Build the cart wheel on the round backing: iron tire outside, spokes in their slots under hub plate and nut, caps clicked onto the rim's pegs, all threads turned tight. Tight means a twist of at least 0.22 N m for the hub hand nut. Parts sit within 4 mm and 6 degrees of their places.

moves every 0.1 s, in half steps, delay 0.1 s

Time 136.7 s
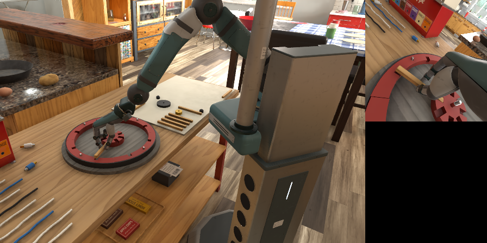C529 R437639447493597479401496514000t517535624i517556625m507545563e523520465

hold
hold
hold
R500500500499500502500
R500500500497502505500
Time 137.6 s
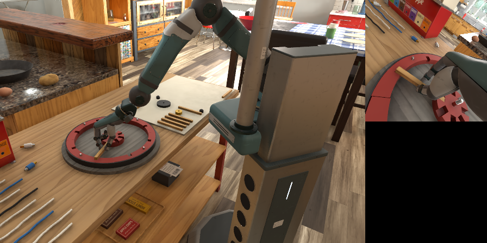C529 R438640447491597477401494515000t517535624i517556625m507545563e523521465

R500506500
R500502500
hold
hold
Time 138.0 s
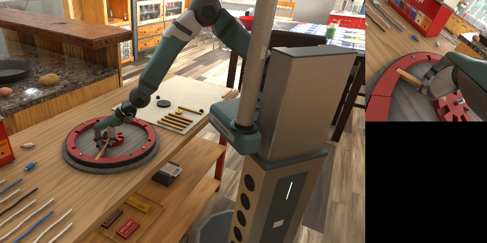C529 R437642447491597477401494515000t516535624i517557625m507545563e522522465

Rt500508498i500492497
Rt500501500i500499500
Rt500498500i500502500
Rt500496500i500504500
Rt500496500i500504500
hold
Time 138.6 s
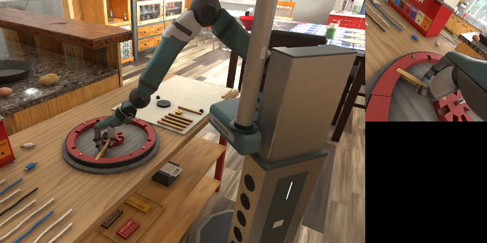C529 R437642447491597477401494515005t516532624i517560626m507545563e522522465

Ri500503500m500501503
Rt499499500i499502500m500500505
Rm500497506
Rm500498506
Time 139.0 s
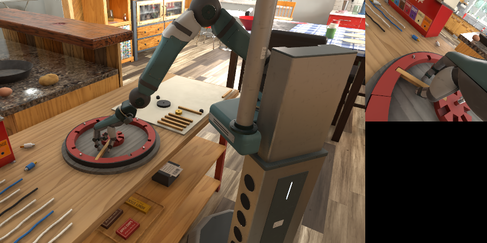C529 R437642447491597477401494515009t516530624i516563626m507545567e522522465

R500490500m499501504
R500472500m499501504
R502450505t500498500i500502500m500500502
R504434518502500501500m500500502
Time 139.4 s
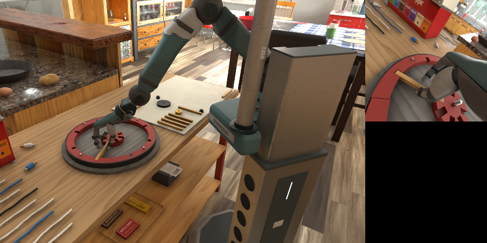C529 R437638447491597477401494515009t515530624i516563626m506544572e523520465

R508438548505504498500t500499500m500500502
R513462585506508497500i499501500
R516486613508512498500
R518498623509512496500
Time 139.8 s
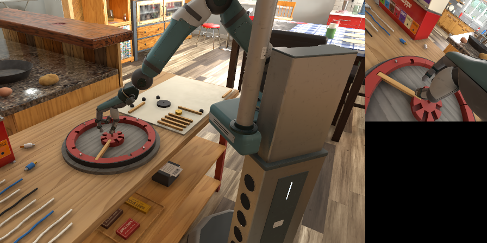C529 R439628460491598481402494518011t515528624i515565626m506544574e531513470

R518500626509514496500
R518500626509514496500
R517500628510512494500
R518500630510512494500
